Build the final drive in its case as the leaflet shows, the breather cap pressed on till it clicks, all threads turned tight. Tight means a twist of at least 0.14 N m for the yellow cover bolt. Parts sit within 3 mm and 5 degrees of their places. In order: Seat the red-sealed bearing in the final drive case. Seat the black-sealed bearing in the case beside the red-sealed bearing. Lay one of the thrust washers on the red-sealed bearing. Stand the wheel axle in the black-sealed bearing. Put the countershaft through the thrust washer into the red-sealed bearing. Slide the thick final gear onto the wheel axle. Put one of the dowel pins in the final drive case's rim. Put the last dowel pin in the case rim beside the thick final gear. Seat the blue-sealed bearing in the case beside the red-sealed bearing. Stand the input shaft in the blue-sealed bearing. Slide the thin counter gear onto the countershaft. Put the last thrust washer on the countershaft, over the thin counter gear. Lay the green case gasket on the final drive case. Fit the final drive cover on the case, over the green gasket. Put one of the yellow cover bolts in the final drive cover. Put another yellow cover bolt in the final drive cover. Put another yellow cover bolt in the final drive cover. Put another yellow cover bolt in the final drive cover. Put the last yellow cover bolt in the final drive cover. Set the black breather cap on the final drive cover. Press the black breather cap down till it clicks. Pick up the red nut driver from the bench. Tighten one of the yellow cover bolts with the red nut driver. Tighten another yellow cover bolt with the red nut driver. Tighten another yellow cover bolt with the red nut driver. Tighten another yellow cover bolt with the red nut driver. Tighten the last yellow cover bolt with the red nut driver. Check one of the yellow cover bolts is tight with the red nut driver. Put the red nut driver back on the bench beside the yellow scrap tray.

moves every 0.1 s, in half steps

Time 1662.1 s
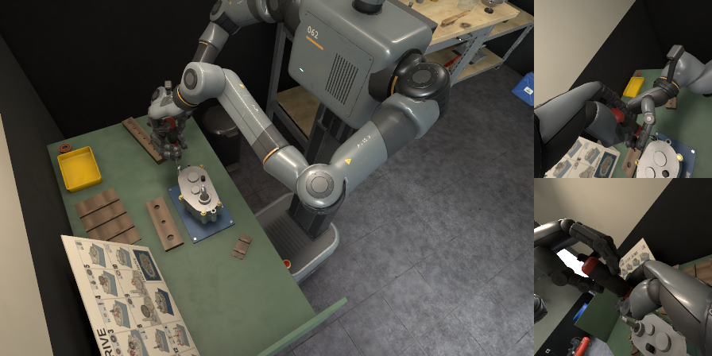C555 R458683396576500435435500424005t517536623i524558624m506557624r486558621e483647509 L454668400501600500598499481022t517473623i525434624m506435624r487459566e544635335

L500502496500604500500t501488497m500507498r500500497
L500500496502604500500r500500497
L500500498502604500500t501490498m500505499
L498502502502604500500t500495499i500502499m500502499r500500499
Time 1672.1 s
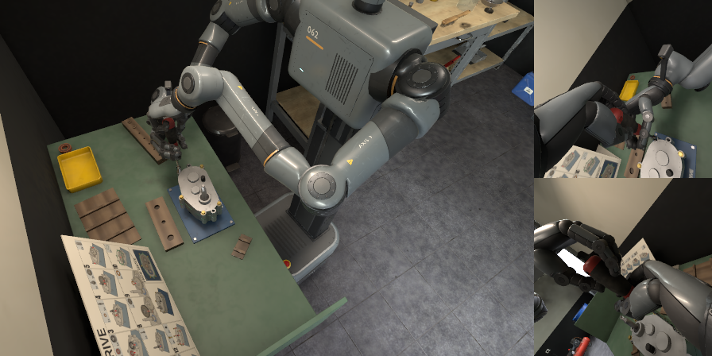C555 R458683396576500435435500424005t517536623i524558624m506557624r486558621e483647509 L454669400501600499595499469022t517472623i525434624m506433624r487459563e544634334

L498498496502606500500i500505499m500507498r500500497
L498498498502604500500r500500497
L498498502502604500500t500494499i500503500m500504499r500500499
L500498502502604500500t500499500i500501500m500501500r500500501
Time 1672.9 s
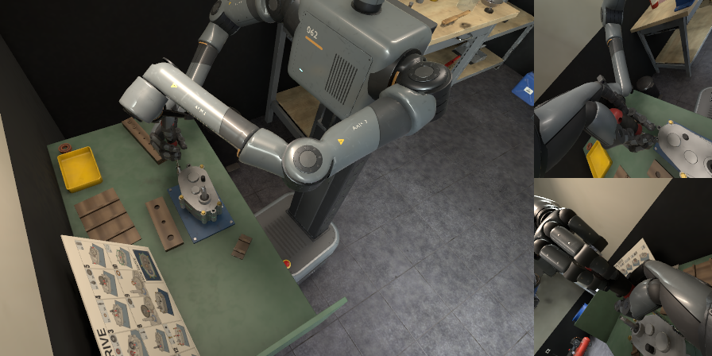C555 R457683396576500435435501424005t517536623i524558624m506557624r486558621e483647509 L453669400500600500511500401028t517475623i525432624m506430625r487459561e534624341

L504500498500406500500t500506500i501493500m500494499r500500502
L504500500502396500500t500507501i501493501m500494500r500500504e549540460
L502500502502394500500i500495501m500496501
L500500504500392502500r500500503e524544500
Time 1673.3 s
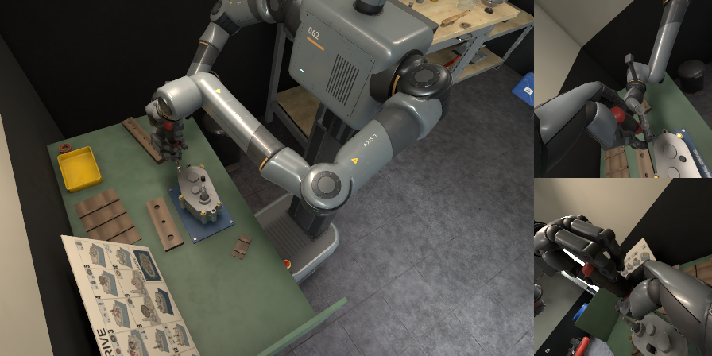C555 R458683396576500435435500424005t517536623i524558624m506557624r486558621e483647509 L454669399501600500576499435040t517481624i526425625m506424624r487459565e543631332

L498500504500392502500
L498500504500392502500
L500498502498404502500e475512538
L500498500498444502500r500500501
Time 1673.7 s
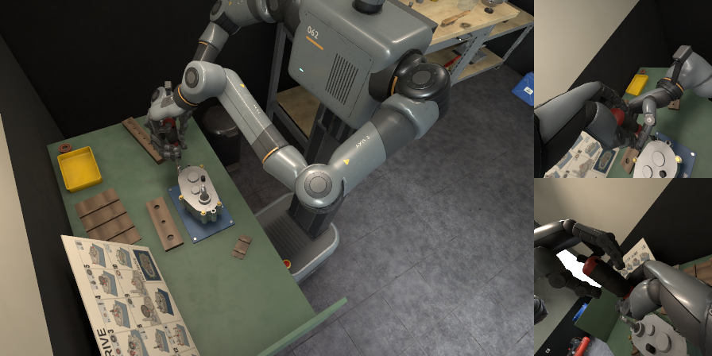C555 R458683396576500435435500424005t517536623i524558624m506557624r486558621e483647509 L454669400501600501600499506041t517482624i526424625m506424625r487459566e542637338

hold
hold
L502500498500500500500
L502500500500510500500
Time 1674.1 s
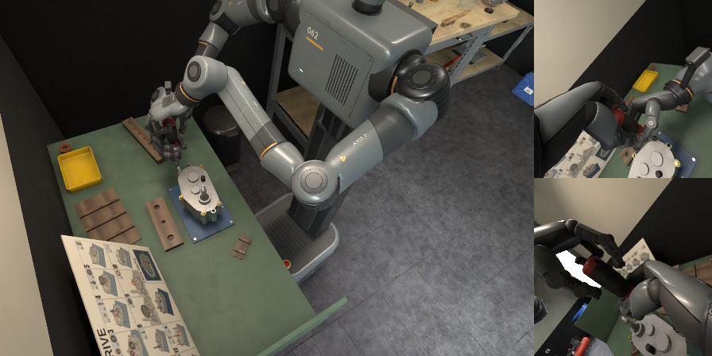C555 R458683396576500435435501424005t517536623i524558624m506557624r486558621e483647509 L453669400500600501599500514041t517482624i526424625m506424625r487459567e541637339

L500500500500540500500
L500498498500568500500
L500498496500578500500
L500498496502570500500t500496500i500504500m500504500e508470473
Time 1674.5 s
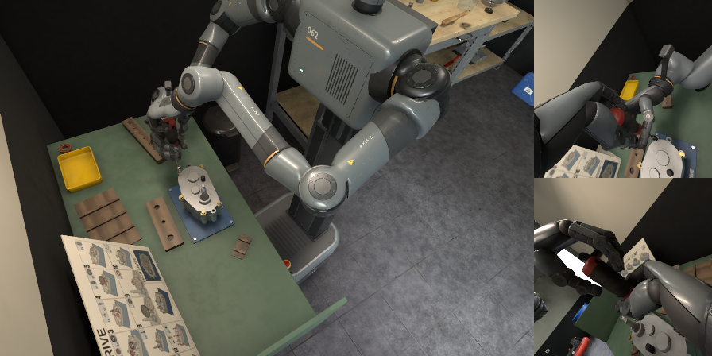C555 R458683396576500435435500424005t517536623i524558624m506557624r486558621e483647509 L454669400500600500596500472041t517482624i526424625m506424625r487459567e544634334

L500498498502542500500t500495500i500505500m500505500
L500498500500516500500t500495500i500505500m500506500
L500500502500506500500t500495500i500505500m500506500
L500498500500504500500t500495500i500505500m500505500
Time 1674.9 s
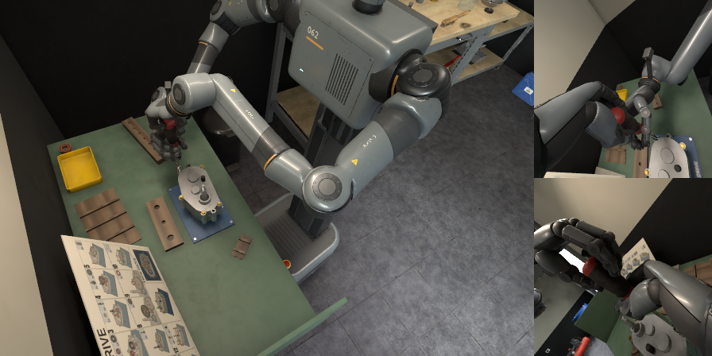C555 R458683396576500435435500424005t517536624i524558624m506557624r486558621e483647509 L454669400500600500588500453030t517477624i526430625m506430625r487459567e544631332

L500498498500504500500t500495500
L500500498500514500500t500497499i500501500m500502499r500500499
L500500498500546500500t500492498i500503499m500504498r500500497
L500500498500574500500t501489496i500505498m500506497
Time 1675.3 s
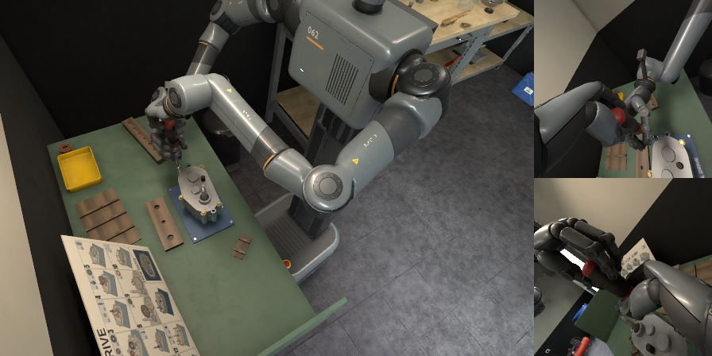C555 R458683396576500435435500424005t517536624i524558624m506557624r486558621e483647509 L454669399500600500579499439025t517474624i525433625m506432625r487459566e544629331

L500500500502584500500r500500497
L500498500502588500500t500493499i500503500m500504499r500500499
L500498500500588500500t500499500i500500501m500501500r500500501
L500498502500578500500t500501501i500499501m500499501r500500502
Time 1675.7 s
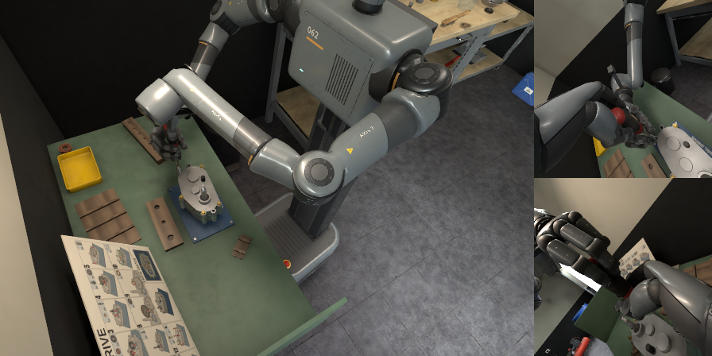C555 R458683396576500435435501424005t517536623i524558624m506557624r486558621e483647509 L453669399500600500526500404025t517474623i525433625m506433624r487459564e537624337

L502498504500546498500t500502500i500498500m500498500
L502498502500516498500t500502500i500497500m500497500
L502500498500500500500t500503500i500497500m500497500
L502500498500496500500t500506500i501493500m500494500
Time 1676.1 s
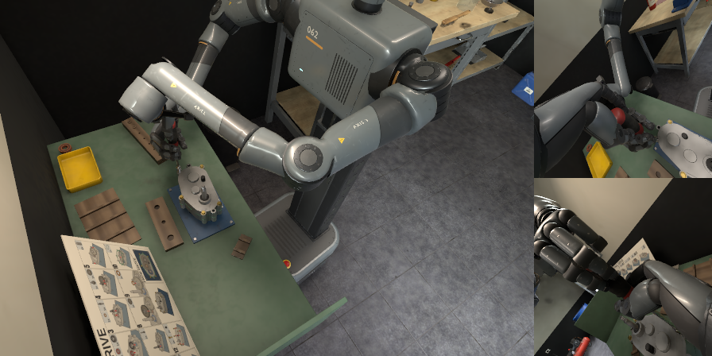C555 R458683396576500435435500424005t517536623i524558624m506557624r486558621e483647509 L453668400500600500506500400030t517477623i526430625m506430625r487459565e533623341

L502500498500500500500r500500501
L500500500500490500500
L498500502500448500500
L500502500498410500500
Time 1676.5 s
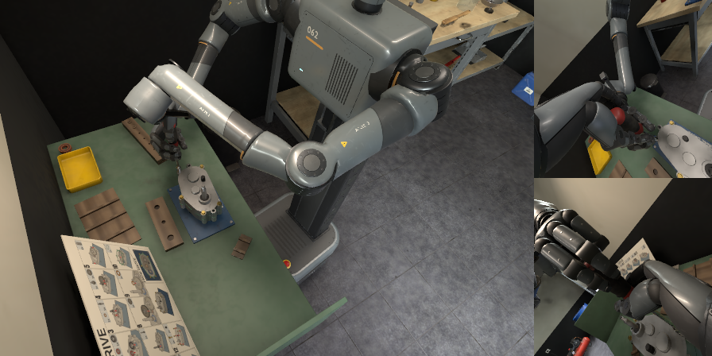C555 R457683396576500435435500424005t517536623i524558624m506557624r486558621e483647509 L453669400500600500523500403040t517482623i526424625m506425625r487459566e536624338

L504500498500398500500e549538456
L504498500502396500500
L502498502502396502500e526544496
L498500504500396502500
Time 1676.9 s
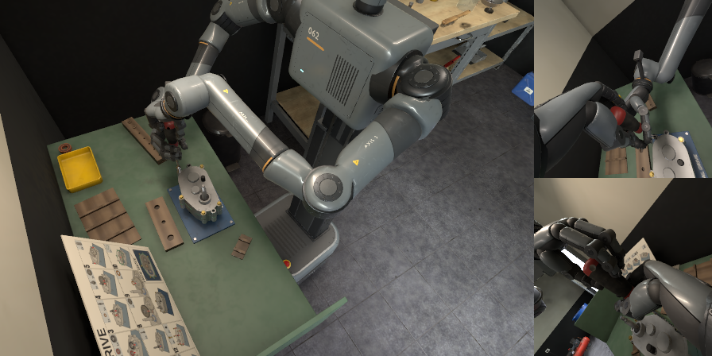C555 R458683396576500435435500424005t517536623i524558624m506557624r486558621e483647509 L454669399501600500585499447041t517482623i526424625m506425625r487459566e544632332

L498500506500394502500
L498500502498396502500t500497500i500503500m500503500
L500498500498432502500t500494500i499506500m500505500
Lm500505500
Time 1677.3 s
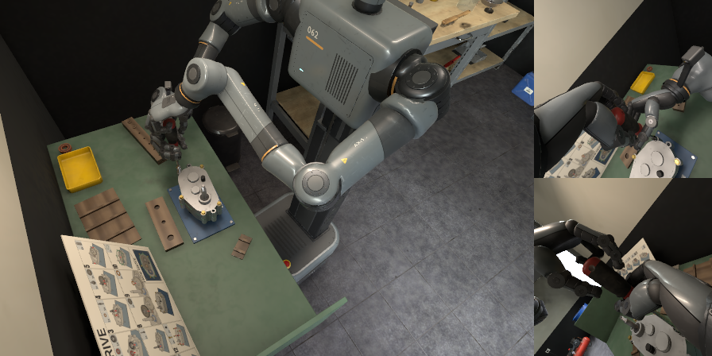C555 R458683396576500435435500424005t517536623i524558624m506557624r486558621e483647509 L453669400500600501599500512036t517479624i526427625m506427625r487459566e542638339

L500500498500498500500t499496500i499506500m500505500
L500500498500504500500t499500500i500502500m500501500
L500500500500504500500t500495499i500504499m500503499
L502500502500510500500t501490498i500505499m500504499r500500497
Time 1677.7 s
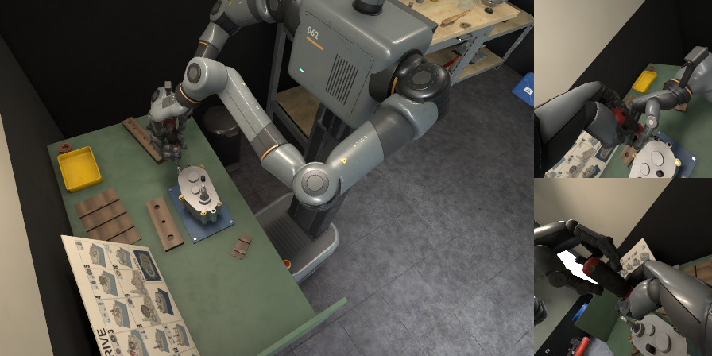C555 R458683396576500435435500424005t517536623i524558624m506557624r486558621e483647509 L453669399500600501599500512029t517477624i526431625m506431625r487459566e542638339

L502500500500544500500t501487497i500506498m500505498
L500500498500582500500r500500497
L500500496500602500500t501488497i499508498m500506498r500500497
L500500496500606500500
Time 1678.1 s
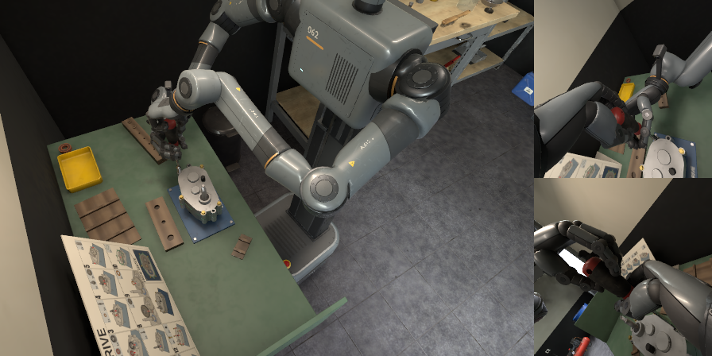C555 R458683396576500435435500424005t517536623i524558624m506557624r486558621e483647509 L454669400501600500592499461026t517474623i525431624m506432624r487459563e545634333

L500500498502604500500r500500497
L498498500502602500500t501490498i499506499m500504499
L498498502502604500500t500496500i500502500m500502500r500500499
L500498500500602498500t500501500i500499500m500499500r500500502
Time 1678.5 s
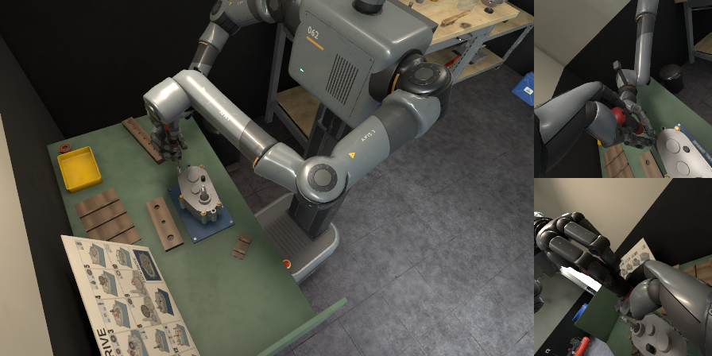C555 R458683396576500435435500424005t517536624i524558624m506557624r486558621e483647509 L454669399500600500538500407021t517472623i525433624m506434624r487459560e539627336

L502500500502572498500t500504500i500497500m500497500r500500502
L502500502t500505500i500496500m500495500
L502500500500472500500t500506500i501495500m500494500r500500501
L502498498498422500500t500506500i501495500m500494500r500500502
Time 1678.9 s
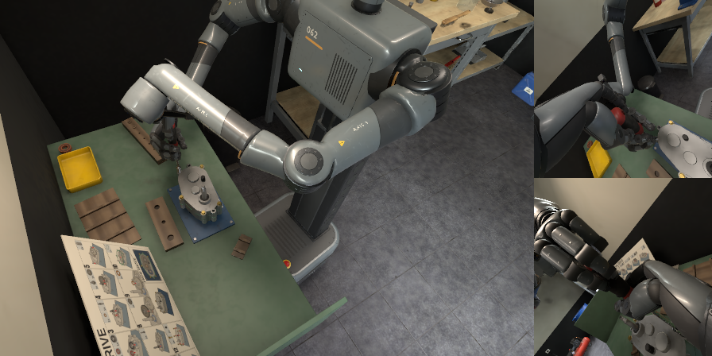C555 R457683396576500435435501424005t517536624i524558624m506557624r486558621e483647509 L453669400500600500517500401032t517477623i526429624m506429624r487459562e535625340

L504500498500400500500i500496500r500500503e552534450
L504500500500396500500r500500504e546546469
L502500502500394500500t500501501m500499501
L498500506500392502500
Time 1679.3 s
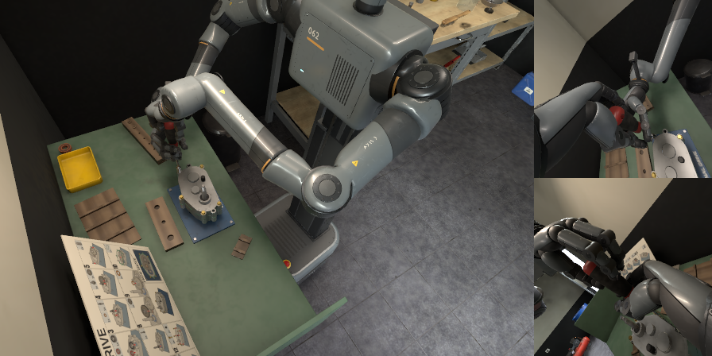C555 R458683396576500435435500424005t517536624i524558624m506557624r486558621e483647509 L454669399502600500580499441040t517481623i526425624m506425624r487459566e544633333

L498500504500390502500
L500500502500390502500t500499500
L500498502500420502500t500494500i500504500m500505500e479510537
L500500500498464502500
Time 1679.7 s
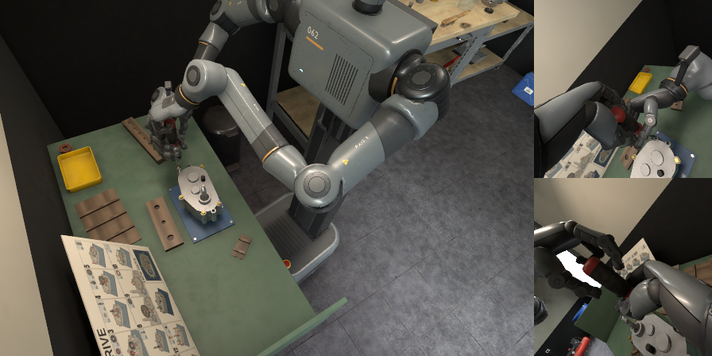C555 R458683396576500435435500424005t517536624i524558624m506557624r486558621e483647509 L454669400501600502599499510038t517480624i526426624m506426625r487459566e542638339

Lt500495500i500504500m500505500
Lt500495500i500504500m500505500
L500498500500502500500i500504500m500505500
Li500504500
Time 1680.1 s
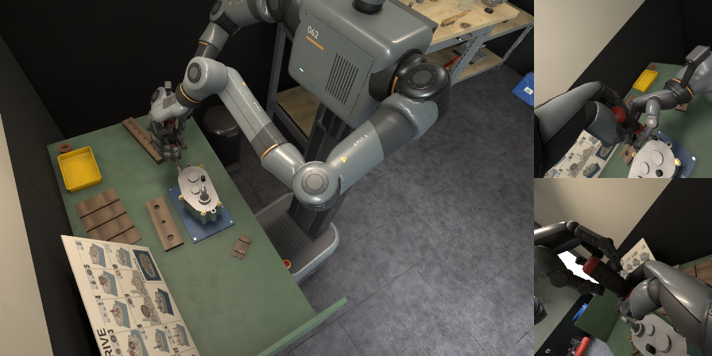C555 R458683396576500435435500424005t517536624i524558624m506557624r486558621e483647509 L454669399500600501599500514027t517475624i526430624m506431625r487459566e542638339

Lt500497499i500501500m500502499
Lt501491497i500502499m500503498r500500498
L500500500500510500500t501487497i500504499m500505498r500500497
L500500500500552500500t501488497i500506499m500506498
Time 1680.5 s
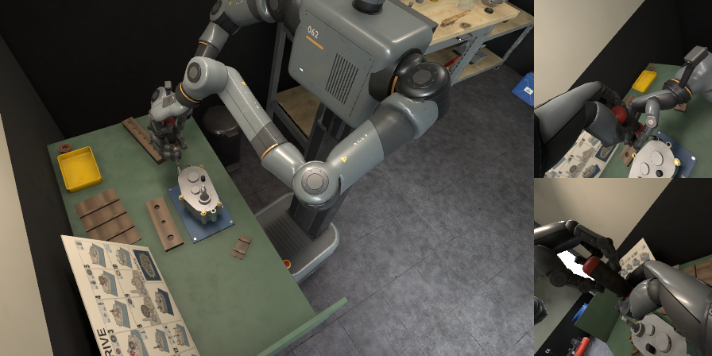C555 R458683396576500435435500424005t517536623i524558624m506557624r486558621e483647509 L454669400500600501599500510019t517469622i525432624m506435624r487459565e542637339

L500500500500594500500r500500497
L500500498500608500500i499507498m500505498r500500497
L500502496502606500500i499506498m500503499
L500500498502604500500t500495499m500501500r500500497
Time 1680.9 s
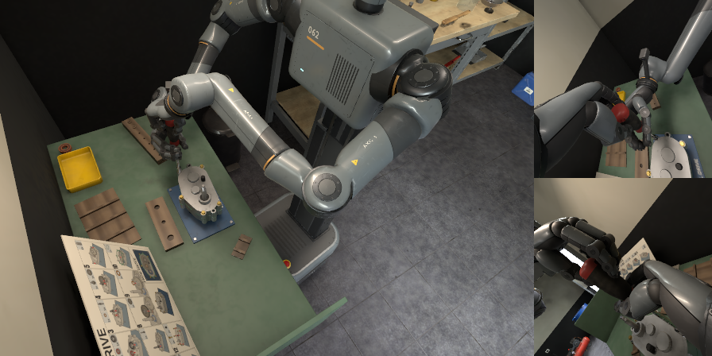C555 R458683396576500435435500424006t517535624i524558624m506557624r486558621e483647509 L454669399500600500580499440015t517467622i525432624m506438622r487459561e544631332

L500500502502604500500t500497500i500503500m500499501r500500499
Rt500502500 L500500502502604498500t500499500i500501500m500499500r500500501
L500500502502598498500t500501500i500499500
L500500502502564500500t500502500i500499500m500498500
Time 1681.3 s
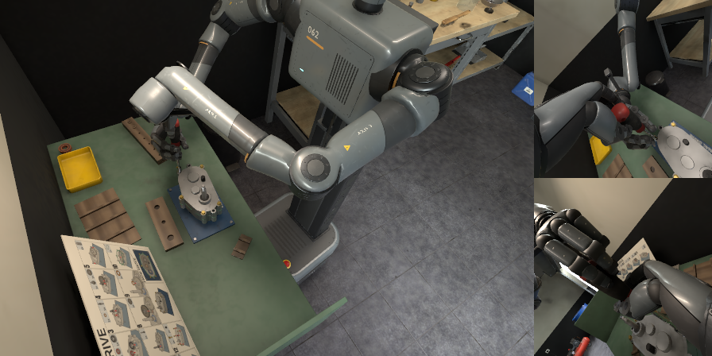C555 R458683396576500435435500424007t517534624i524558624m506557624r486558621e484647509 L453669399500600500517500401017t517468623i526431625m506438623r487459561e535624340

Rt500503499 L502500500500524500500t500503500i500498500m500497500
Rt500504499 L504500498t500503500i500498500m500496500
L504500498500496500500t500507500i500495500m500491501r500500501
Rt500505498 L502500498500498500500t500509501i501493500m500488502r500500503
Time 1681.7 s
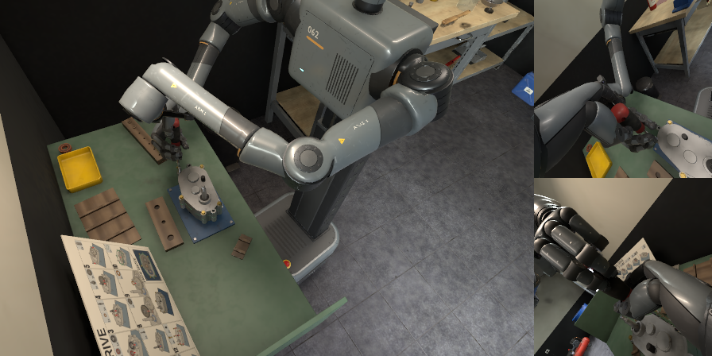C555 R458683396576500435435500424007t517534624i524558624m506557624r486558621e484647509 L454669400500600501507501400025t517472623i526428625m506433623r487459562e533624342

L498500498498494500500t500509501i500495500m500488502r500501504
Rt500501500 L496500500498458500500i500499500m500494501
Rt500498501 L498502500498416500500m500499500r500500502
L504500498500398502500t500502500e552538450
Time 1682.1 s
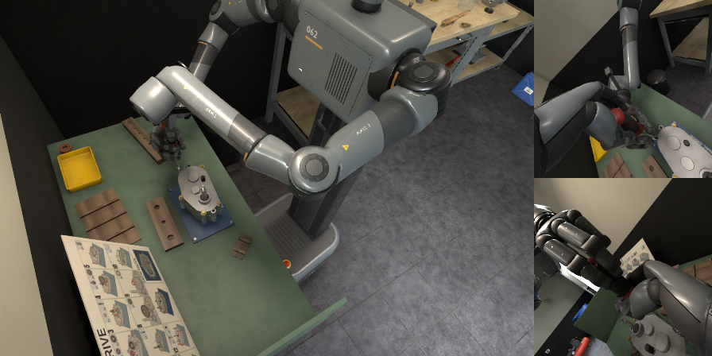C555 R457683396576500435435501424004t517537623i524558624m506557624r486558621e483647509 L453669400501600499538499407041t517481624i526424625m506423625r487460566e538625336

L506498500502396502500i500501500r500500501e546550471
L504500502502394502500m500501500
L500500504500392502500
L498500506500390502500
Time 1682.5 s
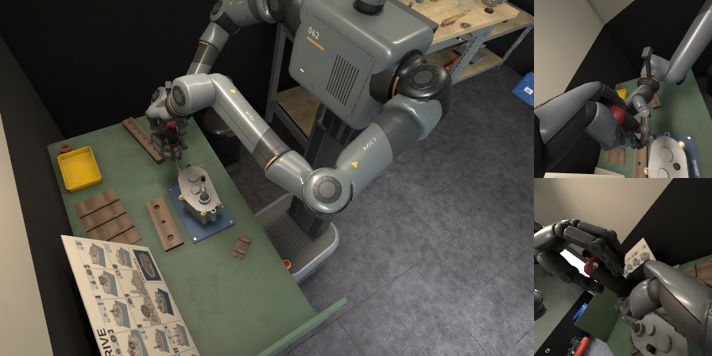C555 R458683396576500435435500424005t517536624i524558624m506557624r486558621e483647509 L454669399501600500592499462041t517482624i526424625m506424624r487460566e545634333

L498498504500392502500t500498500i500502500m500501500e479524543
L498498502500428502500t500495500i500505500m500505500
Le489496511
Lt500495500i500505500m500505500
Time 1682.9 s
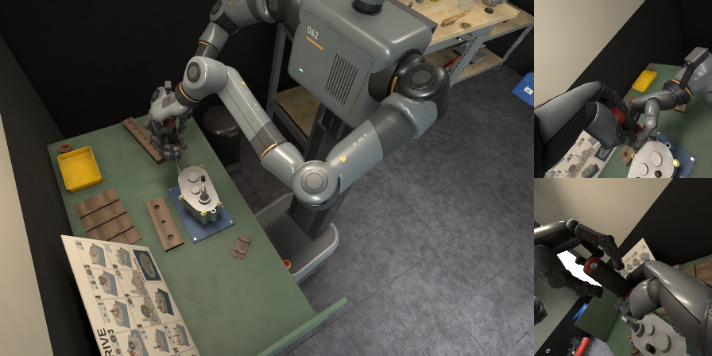C555 R458683396576500435435500424005t517536624i524558624m506557624r486558621e483647509 L453669400500600501599499513034t517478624i526428625m506428624r487460566e541637339

L502500498498504500500t500496500i500504500m500505500
Lt500499500i500501500m500501500
L500500500500506500500t500494498i500503499m500502499r500500499
L500500500500538500500t501489497i500505498m500504498r500500497
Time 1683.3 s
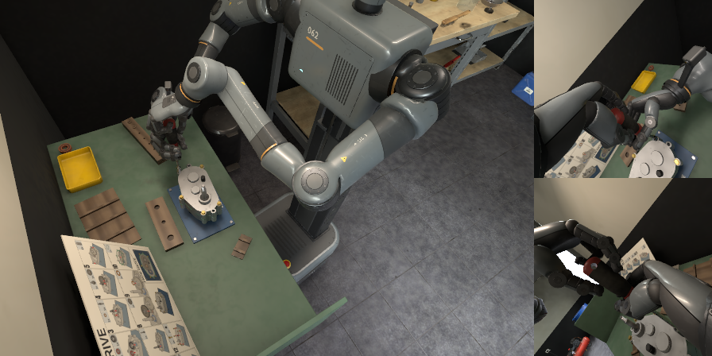C555 R458683396576500435435500424005t517536624i524558624m506557624r486558621e483647509 L454669400501600500599499510029t517476624i526431625m506431624r487460566e541637339

L502500500500580500500t501488497i500506498m500505498
L502498498502602500500m500506499r500500497
L500500494502606500500t500492499i500504500r500500497
L498500496502604500500r500500497
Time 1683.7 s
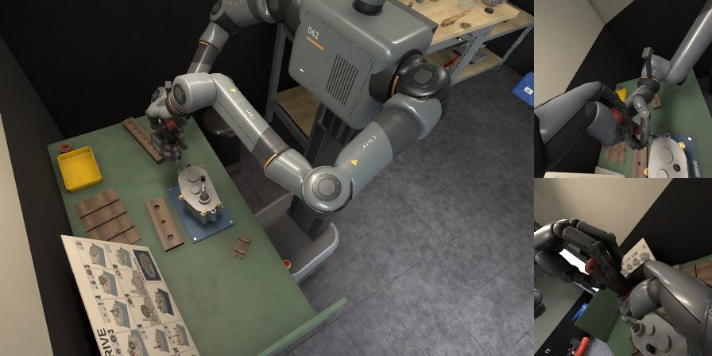C555 R458683396576500435435500424005t517536624i524558624m506557624r486558621e483647509 L454669400501600500589499454020t518470622i525435623m506431624r487460563e544631332

L498500500502602500500t500494499
L498500502502604500500t500498499i500499500m500503499r500500501
L500500502502606500500t500502500m500500499r500500502
L502500502502576498500t500502500i500498500m500499500
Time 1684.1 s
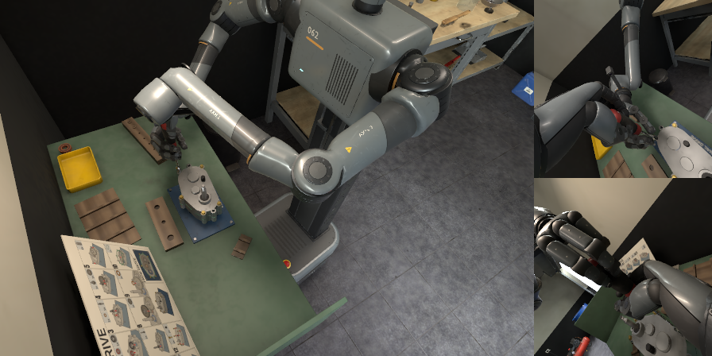C555 R458683396576500435435500424005t517536624i524558624m506557624r486558621e483647509 L454669399500600500521500402020t518470622i525436623m506430624r487460562e536625338

L502498502502532498500t500503500i500497500m500499500
L500498500500478500500t500503500i500496500m500498500
L502500498498426500500t500505500i501494500m500496500r500500501
L504500498500402500500t499507501i501493501m500495500r500500502e550526446
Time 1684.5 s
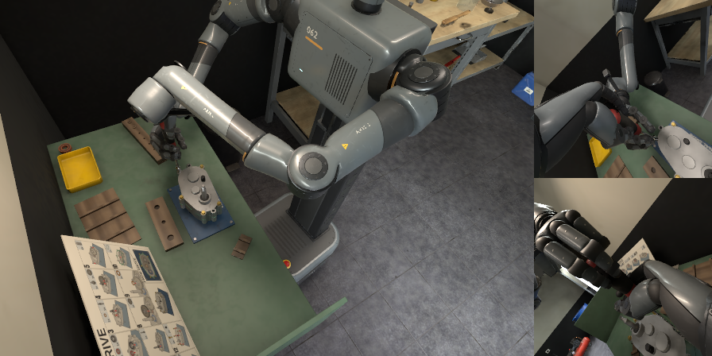C555 R457683396576500435435500424005t517536624i524558624m506557624r486558621e483647509 L453669400501600500532499405027t518473622i525432623m506428624r487460563e537625336

L504500500500396500500t499507501i501494501r500500503e547544467
L502500502500396500500t499506501i500496501m500498500
L500500504500396502500i500497500r500500502
L498500504500394502500m500501500
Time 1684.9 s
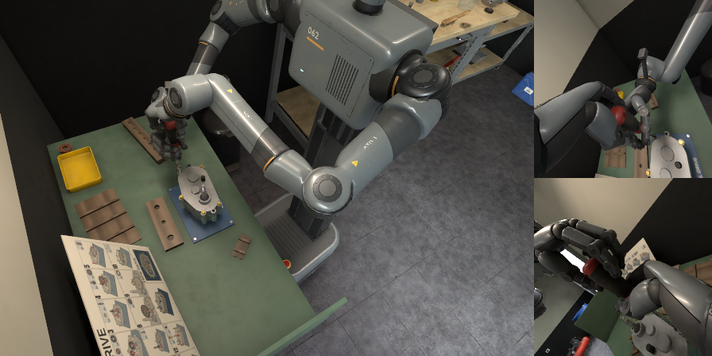C555 R458683396576500435435500424005t517536624i524558624m506557624r486558621e483647509 L454669399501600500589499455039t517481624i526426624m506424625r487460566e544633332

L498500504500392502500t500501500i500499500m500501500
L500498502500412502500t500494500i500505500m500505500e477512538
L500500500498456502500t500495500i499509500m500505500
Lt500495500i500504500m500505500
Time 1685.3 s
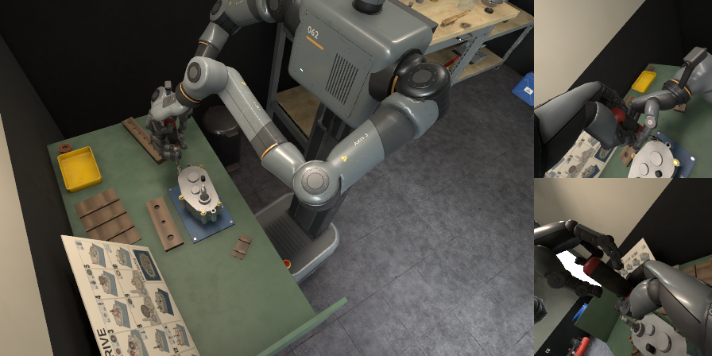C555 R458683396576500435435500424005t517536624i524558624m506557624r486558621e483647509 L454669400500600501599500513033t517478624i526429624m506428625r487460566e541637339

Lt500496500i500504500m500505500
Lt500496500i500503500m500505500
Lt500499500i500501500m500501500
Lt501495499i500502500m500501499r500500499
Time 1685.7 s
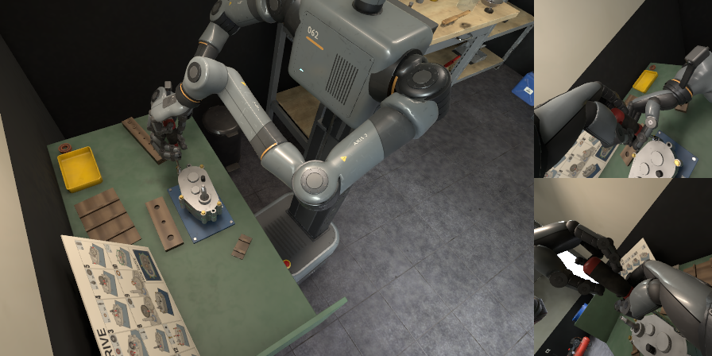C555 R458683396576500435435500424005t517536624i524558624m506557624r486558621e483647509 L454669400500600500599500513026t517475624i525432625m506433625r487460566e541636339

L500500502500522500500t501491498i500503499m500502499r500500497
L500500500500566498500i500504499m500503499
L502498498500598500500t501491498i499506499m500505499r500500497
L502498496502608500500t501490498r500500497
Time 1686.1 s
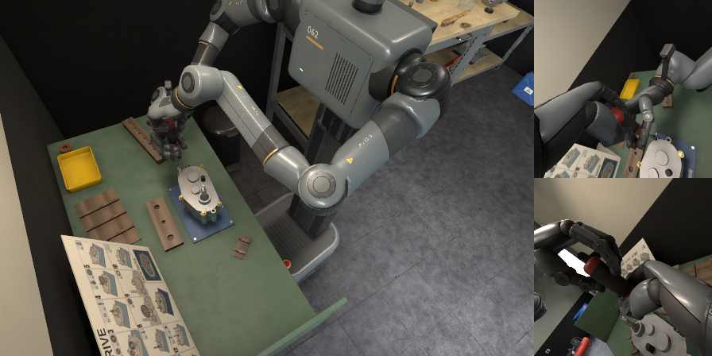C555 R458683396576500435435500424005t517536624i524558624m506557624r486558621e483647509 L454669400501600499596499471020t518470623i525434624m506434624r487460563e544633334

L500498496502608500500t500492498i500505499m500505499r500500497
L498500498502604500500t500492498r500500497
L498500500502602500500t500495499i500503499m500503499r500500499
L498498502502604500500t500499500i500501500m500501500r500500501
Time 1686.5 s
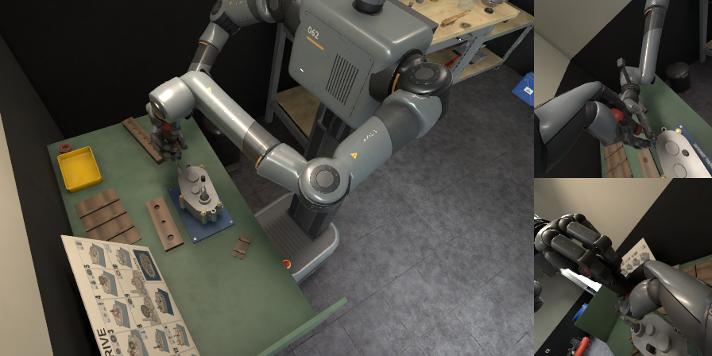C555 R458683396576500435435500424005t517536624i524558624m506557624r486558621e483647509 L454669399500600500547500412020t517470623i525434624m506434624r487460560e540626334

L500498502502590500500t500500499i500499500m500499500r500500502
L502500502502552498500t500500499i500499500m500499500
L502500500t500500499i500498500m500498500
L502498498500500500500t500501500i500498500m500498499
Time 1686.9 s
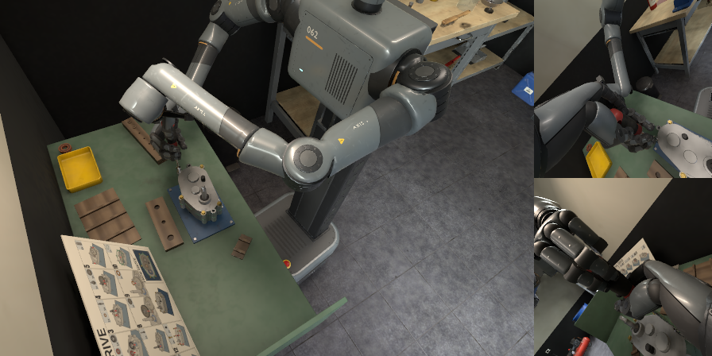C555 R458683396576500435435501424005t517536624i524558624m506557624r486558621e483647509 L453669400500600501506501400025t517473623i525432625m506431625r487460562e533623342

Lt500507501i501493500m500493500r500500502
L500500500500500500500t500509501i501492500m500492500r500500503
L498500502498486500500i501495500m500495500r500500504
L498500500498444500500
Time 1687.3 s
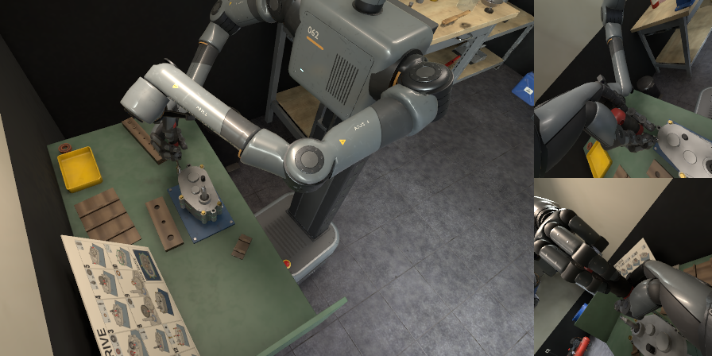C555 R458683396576500435435500424005t517536624i524558624m506557624r486558621e483647509 L453669400500600500511500401040t517481624i526424625m506424625r487460565e534623341

L502502498500410500500
L506500498502398500500t499500500e549538456
L504498500502396500500
L500498504500396502500e524542498
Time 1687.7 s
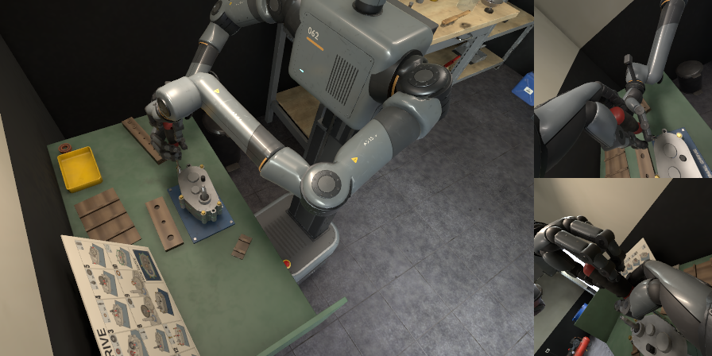C555 R458683396576500435435500424005t517536624i524558624m506557624r486558621e483647509 L454669399501600500574499433041t517482624i526425625m506424624r487460566e543630332

L498500506500396502500
L498502506500392502500
L498500502498398502500t500497500i500503500m500502500
L500498500498438502500t500495500i500505500m500504500
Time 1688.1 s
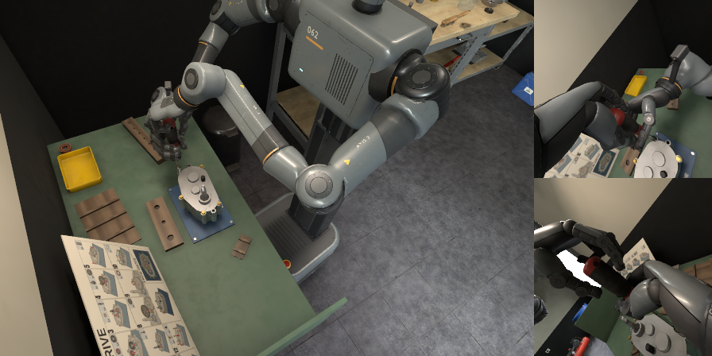C555 R458683396576500435435500424005t517536624i524558624m506557624r486558621e483647509 L453669400501600501600499504040t516481624i526425625m506424624r487460566e542638338

Lt500495500m500504500
Lt500495500i500505500m500504500
L502500498500504500500t500496500i500504500m500504500
Lt501500500i500501500m500502500
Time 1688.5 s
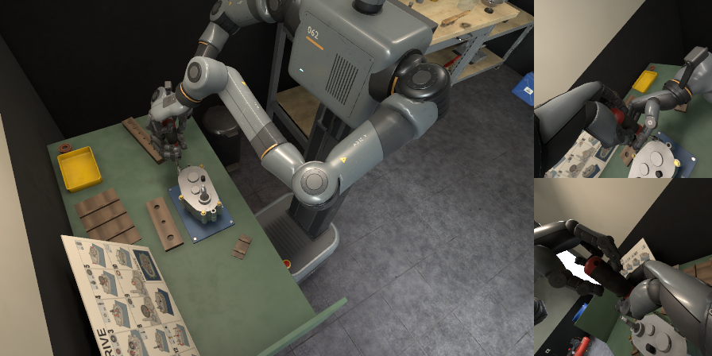C555 R458683396576500435435500424005t517536624i524558624m506557624r486558621e483647509 L454669400500600501599500512029t517476624i526431625m506429624r487460566e542638340

L500500500500512500500t501495499i500502500m500502500
L500500500500548500500t501490498i500504499m500504499r500500497
L500500500500584498500m500503499
L500500496500602500500i500505499m500504499r500500497
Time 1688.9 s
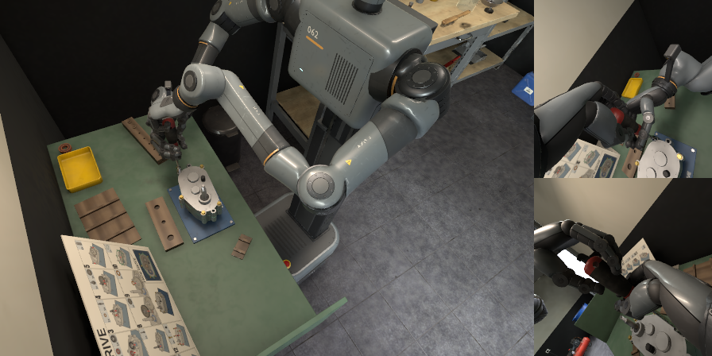C555 R458683396576500435435500424005t517536624i524558624m506557624r486558621e483647509 L454669400501600500598499478027t517474623i525432625m506430624r487460564e544636335

L500500496502606500500t500491498m500505499r500500497
L500500498502604500500t500489497i500506498m500505498r500500497
L500500500502602500500t500491498i500505499m500504499
L498500502502604500500t500497500i500502500m500501500r500500501
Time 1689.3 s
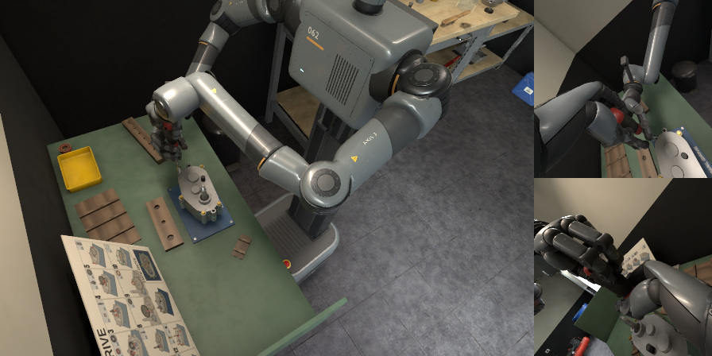C555 R458683396576500435435500424005t517536624i524558624m506557624r486558621e483647509 L454669400500600500554500416026t517474623i525432624m506431624r487460561e541628333

L498498500502602500500t500501500i500499500m500499500r500500502
L500498502502568500500t500501500i500498500m500499500
L502500502500524498500t500502500i500498500m500498500
L502500498498466498500t500502500i500497500m500497500
